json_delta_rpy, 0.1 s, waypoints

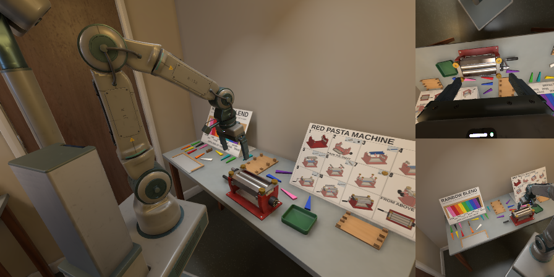R 322 -204 1031, 17 -10 -98, 52 86 0, 110. Base. Camera -308 -415 1371, 82 42 -38, 41 -91 -13

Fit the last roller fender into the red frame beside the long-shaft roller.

{"done": true}
